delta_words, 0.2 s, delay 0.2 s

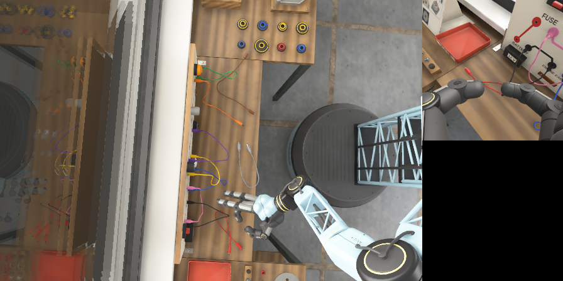R 122 1305 -195, -66 59 -47, -64 -10 76, 24, tips 0 -24 157, 30 125 157, 0 23 160, -30 125 157. Base. Camera 1467, 1 100 9, 100 -1 0

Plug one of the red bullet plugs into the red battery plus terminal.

R down 6 near 20 tipaway 1 ccw 19 tipright 1 open 1t500499500i500500500m500500500r500500500 B500500500
